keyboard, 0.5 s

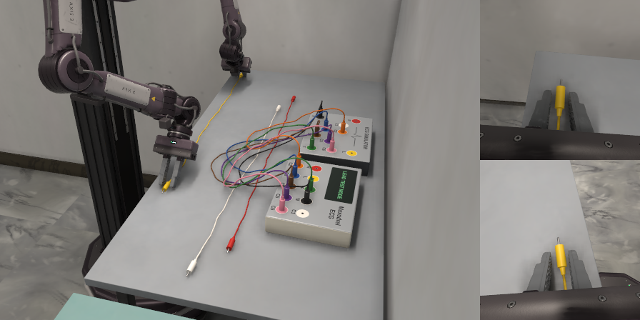R -198 735 1039, -21 75 -62, -95 0 33, 22. L 2 735 1805, 18 70 69, 97 0 -25, 22. Base. Camera 751, 0 54 84, 100 0 0

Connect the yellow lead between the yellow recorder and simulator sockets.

R> x22 L> x22
